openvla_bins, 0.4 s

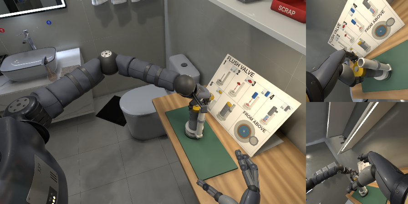R 166 165 496, -39 -57 72, 79 -61 -5, 96, tips 15 -12 123, 21 106 124, 4 106 125, -13 107 122, -28 104 102. L 194 17 888, -6 53 84, -87 39 -31, 49, tips 12 -13 124, 25 -77 125, 9 -77 124, -10 -43 56, -22 -42 51. Camera 819, -7 -73 -68

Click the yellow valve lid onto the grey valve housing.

128 128 128 128 128 128 255 128 128 128 128 128 128 128 128 128 128 128 128 128 128 128 128 126 127 128 128 128 138 120 182 155 132 100 136 131 101 139 128 128 128 128 128 128
